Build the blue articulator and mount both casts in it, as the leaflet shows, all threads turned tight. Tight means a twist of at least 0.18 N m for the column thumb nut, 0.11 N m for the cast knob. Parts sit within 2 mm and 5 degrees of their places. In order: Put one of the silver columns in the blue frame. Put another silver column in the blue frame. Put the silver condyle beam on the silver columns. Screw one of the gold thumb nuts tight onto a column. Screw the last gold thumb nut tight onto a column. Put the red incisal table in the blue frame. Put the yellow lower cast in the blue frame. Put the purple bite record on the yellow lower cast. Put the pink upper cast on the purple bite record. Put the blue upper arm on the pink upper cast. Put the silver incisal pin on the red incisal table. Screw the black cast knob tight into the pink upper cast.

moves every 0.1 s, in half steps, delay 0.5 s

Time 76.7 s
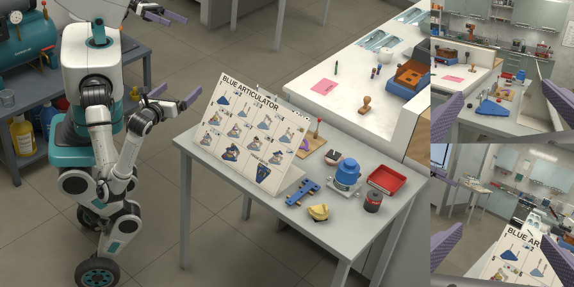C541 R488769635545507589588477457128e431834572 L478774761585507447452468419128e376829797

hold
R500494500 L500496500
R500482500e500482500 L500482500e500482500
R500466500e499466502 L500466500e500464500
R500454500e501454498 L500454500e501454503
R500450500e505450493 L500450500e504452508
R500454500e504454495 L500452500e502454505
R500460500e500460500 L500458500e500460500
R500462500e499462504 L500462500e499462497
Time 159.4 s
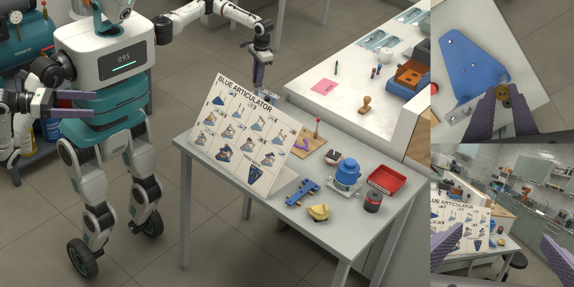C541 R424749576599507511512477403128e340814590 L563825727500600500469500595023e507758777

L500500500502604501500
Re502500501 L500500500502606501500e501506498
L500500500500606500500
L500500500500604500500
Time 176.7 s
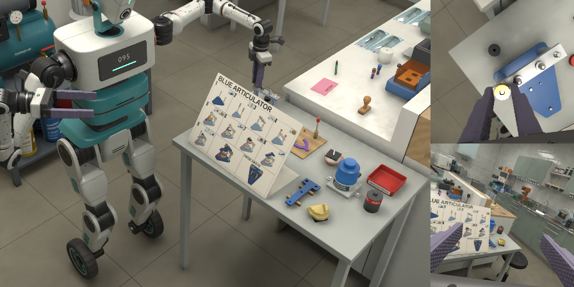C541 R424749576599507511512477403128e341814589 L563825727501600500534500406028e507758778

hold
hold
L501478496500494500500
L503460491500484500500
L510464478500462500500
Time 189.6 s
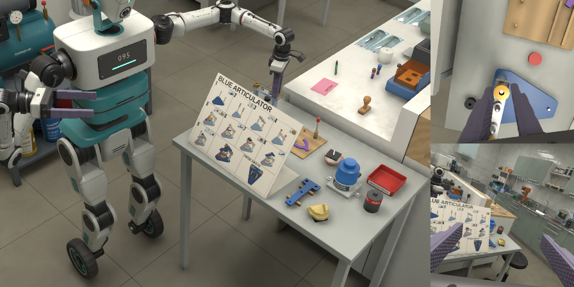C541 R424749576599507511512477403128e341814591 L582824710500600500462500408029e526758759

L500500500500390500500
L500500500500390500500
L501502498500390500500
L501500498501390498500
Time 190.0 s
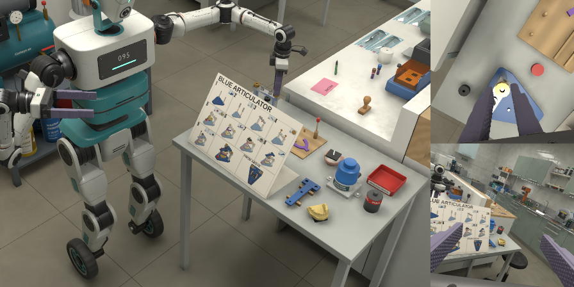C541 R424749576599507511512477403128e341814591 L582821710500600500495500400029e526758759

L500500500501390498500
L499500502498390499500
L500500500498390499500
L500500500500390500500
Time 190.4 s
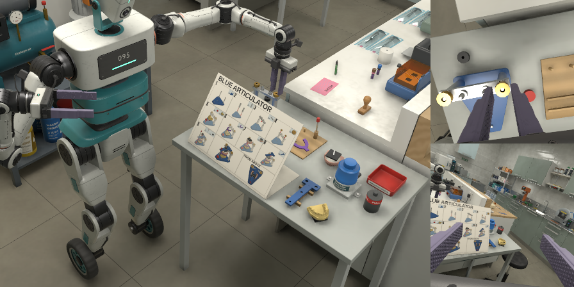C541 R424749576599507511512477403128e341814591 L582821710500600500577500437029e526758759

L500500500500390500500
L500500500500390500500
L500500500500390500500
L500500500498390499500
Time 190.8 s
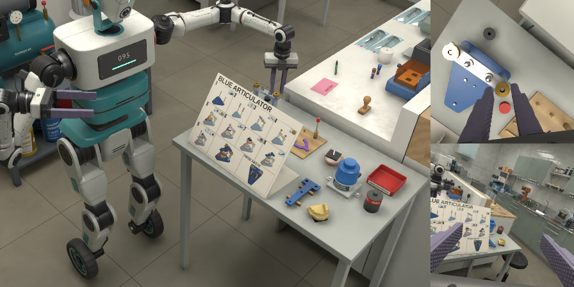C541 R424749576599507511512477403128e341814591 L582822710501600500599499514029e526758759

L500500500498390499500
L500500500500390500500
L500500500500390500500
L500500500498390499500
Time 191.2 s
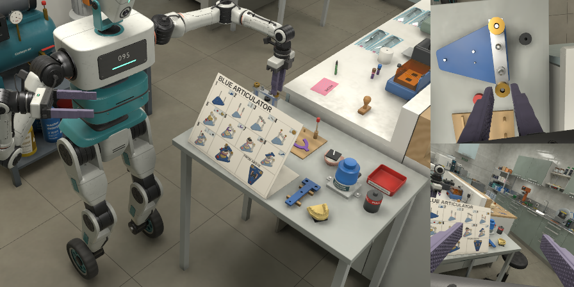C541 R424749576599507511512477403128e341814591 L582822710500600501556499583029e526758759

L500500500498390499500
L500500500500390500500
L500502500500390500500
L500502500498398499500
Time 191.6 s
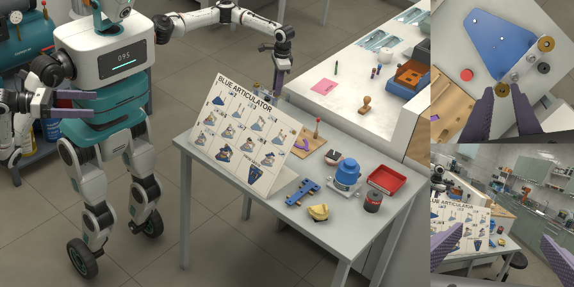C541 R424749576599507511512477403128e341814591 L582822710500600501476499597029e526759759

L500512500498436499500
L500522500500478500500
L500518500
hold
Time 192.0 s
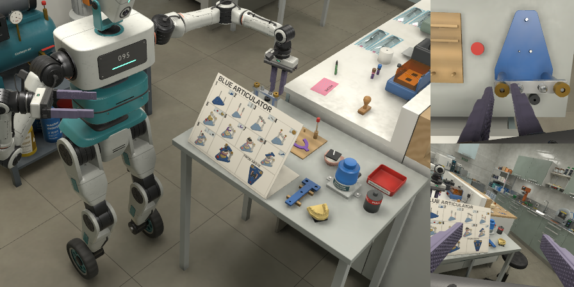C541 R424749576599507511512477403128e341814591 L582821710500600501418500557029e526759759

hold
hold
L500500500500500500471
hold
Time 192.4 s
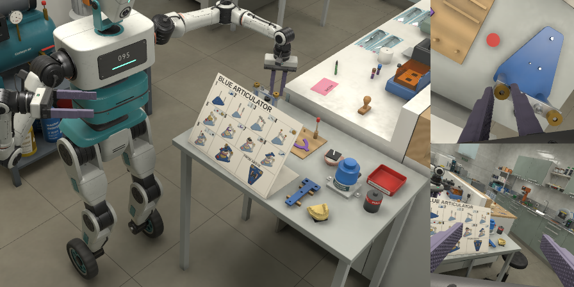C541 R424749576599507511512477403128e341814591 L582825710500600501401500511029e526759759

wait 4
L500500500500524500500
L500500500500568500500
L500500500500600500500
L500500500500610500500
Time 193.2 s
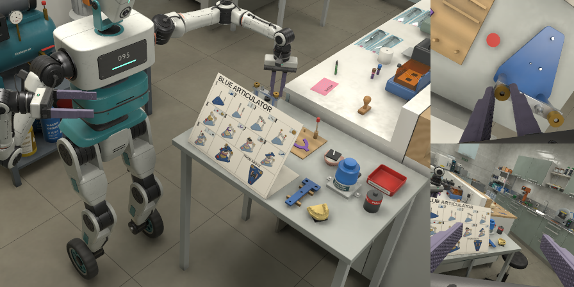C541 R424749576599507511512477403128e341814591 L582825710500600500401500511024e526759759

L500500500502610501500
L500500500502610501500
L500500500500610500500
L500500500500610500500
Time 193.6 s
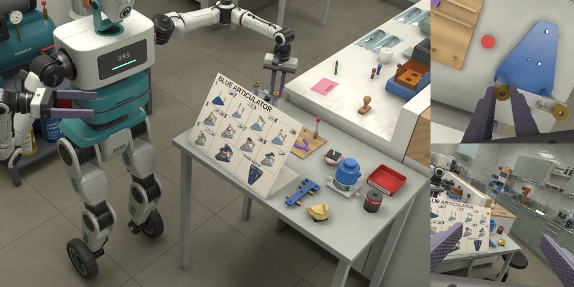C541 R424749576599507511512477403128e341814591 L582825710500600500406500534023e526759759

L500500500502610501500
L500500500502610501500
L500500500502610501500
L500500500502610501500
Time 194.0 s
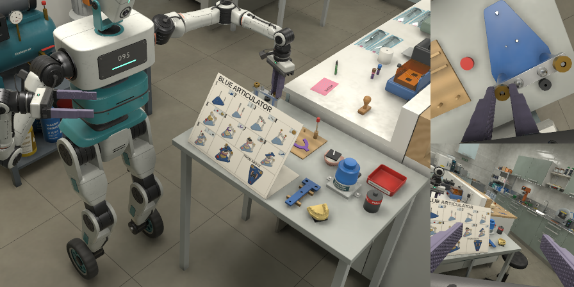C541 R424749576599507511512477403128e341814591 L582825710500600500462500592023e526759759

L501500498502610501500
L501500498500610500500
L501500498500610500500
L501500498500610500500
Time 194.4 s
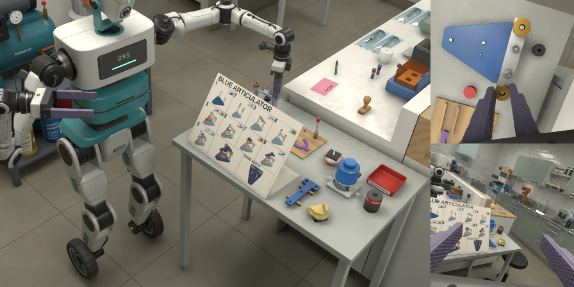C541 R424749576599507511512477403128e341814591 L582825710500600500543500591023e526759759

L499500497500610500500
L498500499500612500500
L498500499500612500500
L498500499500610500500
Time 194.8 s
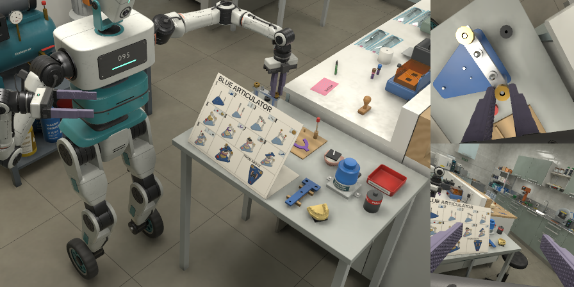C541 R424749576599507511512477403128e341814591 L582825710500600500595500530023e526759759

L498500499500610500500
L498500499500610500500
L498500499500610500500
L498500499502610501500
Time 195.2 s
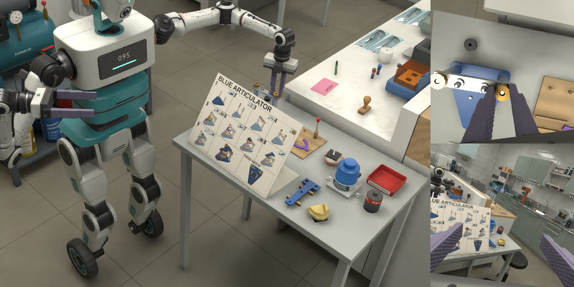C541 R424749576599507511512477403128e341814591 L582825710500600500586500449023e526759759

L498500499502586501500
L498500499500542500500
hold
hold
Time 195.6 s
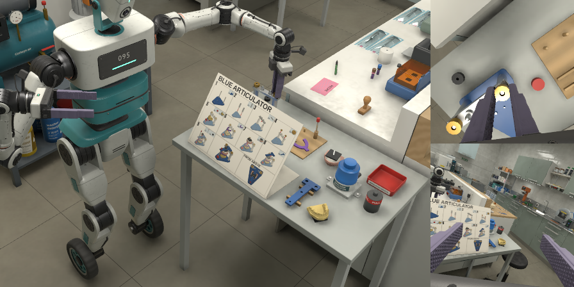C541 R424749576599507511512477403128e341814591 L582825710500600500520500402023e526759759

L498500499500498500510
L498500499500498500506
hold
hold
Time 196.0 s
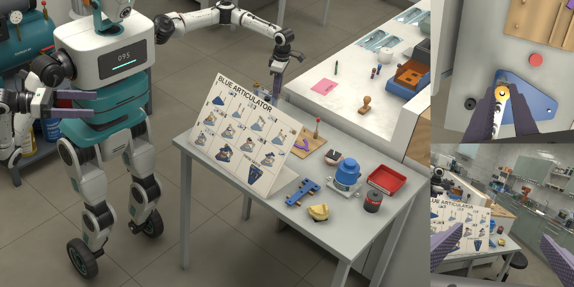C541 R424749576599507511512477403128e341814591 L582825710501600500462500408023e525759759

hold
hold
L502498501
L500488500
L500478500500494500500
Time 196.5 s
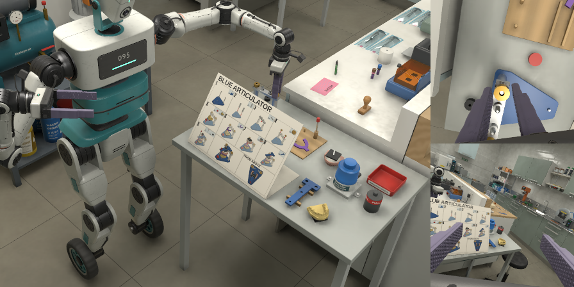C541 R424749576599507511512477403128e341814591 L582825709500600500462500408033e525759759

L500482500500458500500
L500494500500418500500
L500500500500400500500
L500500500500398500500
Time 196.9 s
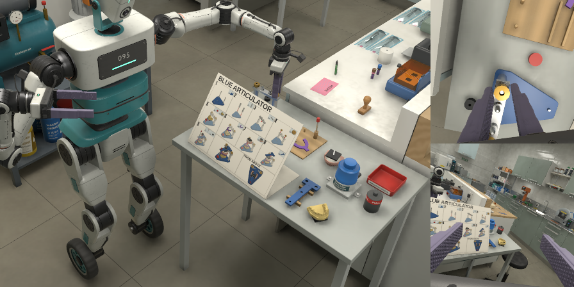C541 R424749576599507511512477403128e341814591 L582825710500600500462500407029e525759759

L500500500500398500500
L500500500500398500500
L500500500500396500500
L500500500500396500500
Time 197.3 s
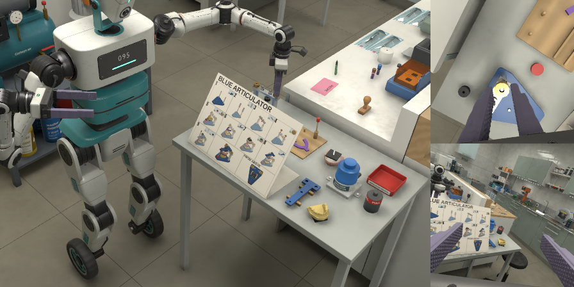C541 R424749576599507511512477403128e341814591 L582822709500600500502500400029e526759759

L500500500498398499500
L500500500498398499500
L500500500500398500500
L500500500500396500500
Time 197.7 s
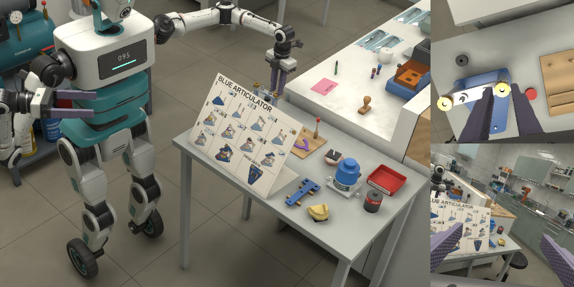C541 R424749576599507511512477403128e341814591 L582822710500600501572500430029e526760759

L500500500500396500500
L500500500500398500500
L500500500500398500500
L500500500500398500500
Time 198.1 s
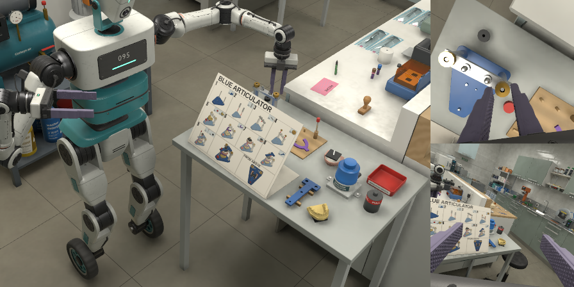C541 R424749576599507511512477403128e341814591 L582822710500600500600500501029e526759759

L500500500498398499500
L500500500498396499500
L500500500500396500500
L500500500500398500500
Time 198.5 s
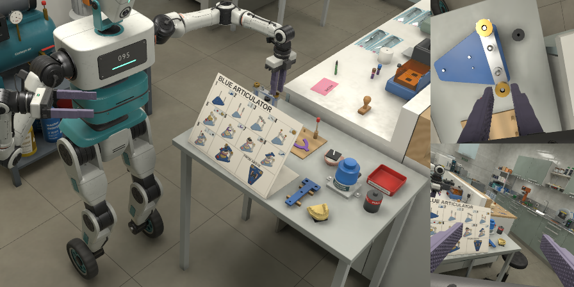C541 R424749576599507511512477403128e341814591 L582822709500600501571499571029e526760759

L500500500500398500500
L500500500498398499500
L500500500498396499500
L500500500500396500500
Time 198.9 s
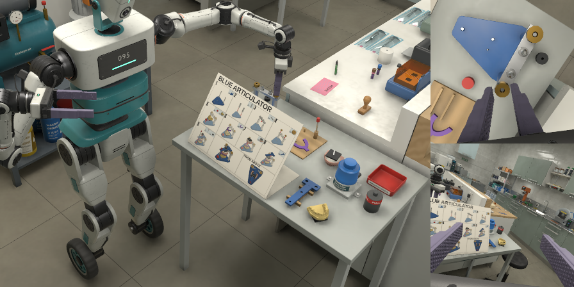C541 R424749576599507511512477403128e341814591 L582822710501600500500500600029e526760759

L500500500500398500500
L500500500498398499500
L500500500498398499500
L500502500500404500500
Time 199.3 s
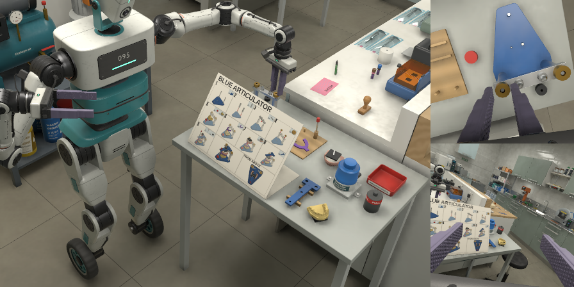C541 R424749576599507511512477403128e341814591 L582822710500600500430500572029e526760759

L500514500500440500500
L500522500500478500500
L499516502
L500506500
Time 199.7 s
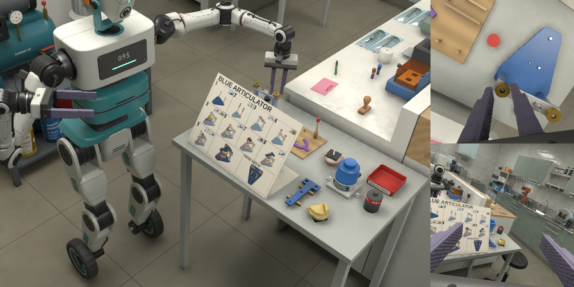C541 R424749576599507511512477403128e341814591 L582822710500600500400500502029e526760759

hold
hold
L500500500500502500471
hold
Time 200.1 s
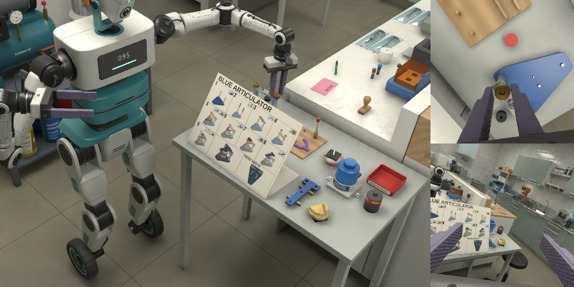C541 R424749576599507511512477403128e341814591 L582825710500600500406500466029e526761759

hold
hold
hold
hold
L500500500500522500500
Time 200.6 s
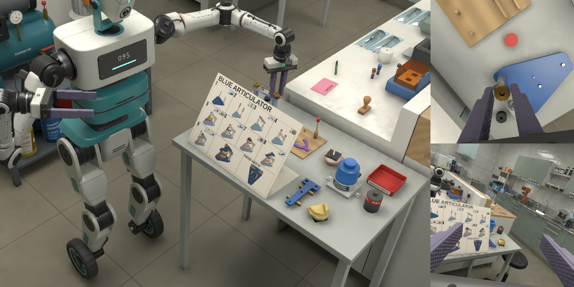C541 R424749576599507511512477403128e341814591 L582825710500600500406500466029e526761759

L500500500500564500500
L500500500500594500500
L500500500500602500500
L500500500500602500500
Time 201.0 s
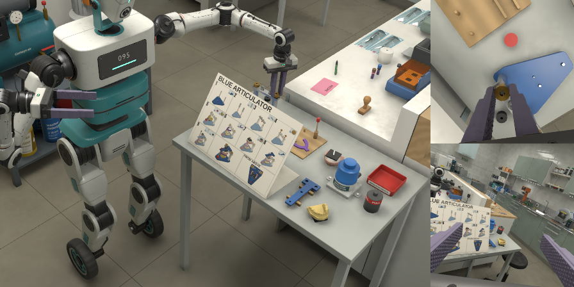C541 R424749576599507511512477403128e341814591 L582825710500600500406500467023e526761759

L500500500500602500500
L500500500502602501500
L500500500502604501500
L500500500500604500500
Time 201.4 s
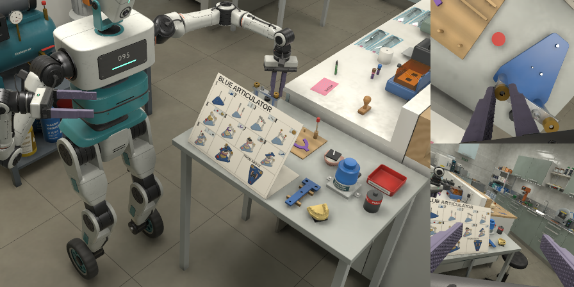C541 R424749576599507511512477403128e341814591 L582825710500600500400500507023e526761759

L500500500500602500500
L500500500502602501500
L500500500502604501500
L500500500500604500500
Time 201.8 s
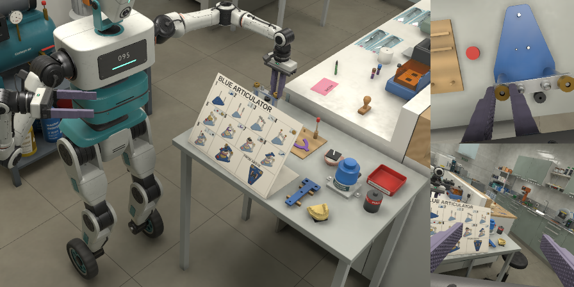C541 R424749576599507511512477403128e341814591 L582825710500600500434500575023e526761759

L500500500500602500500
L500500500500602500500
L500500500500604500500
L500500500502604501500
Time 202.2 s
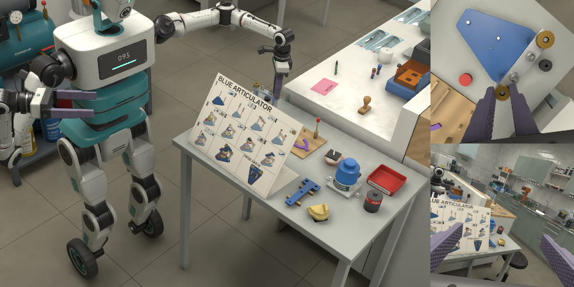C541 R424749576599507511512477403128e341814591 L582825710500600500505500600023e526761759

L500500500502602501500
L500500500500602500500
L500500500500604500500
L500500500500604500500
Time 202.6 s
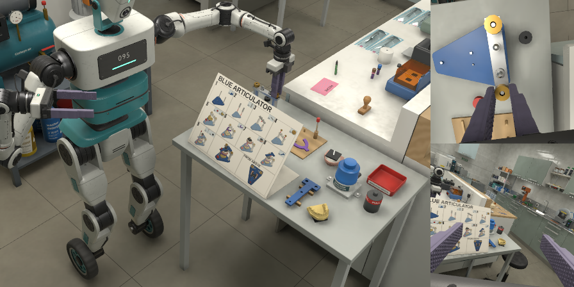C541 R424749576599507511512477403128e341814591 L582825710500600500567500574023e526761759

L500500500500602500500
L500500500500602500500
L500500500500602500500
L500500500500604500500
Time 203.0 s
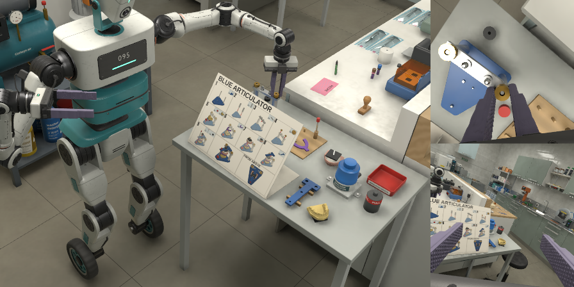C541 R424749576599507511512477403128e341814591 L582825710500600500600500496023e526761759

L500500500500604500500
L500500500500604500500
L500500500500602500500
L500500500500580500500
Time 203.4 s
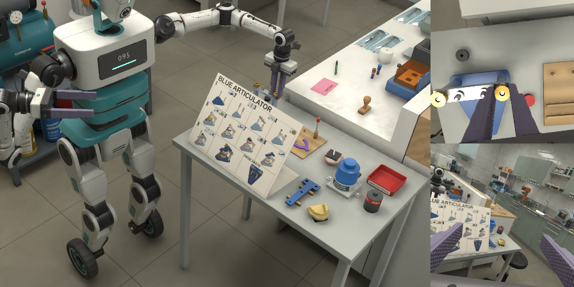C541 R424749576599507511512477403128e341814591 L582825710500600500568500427023e526761759

L500500500500538500500
L500500500500510500500
hold
hold
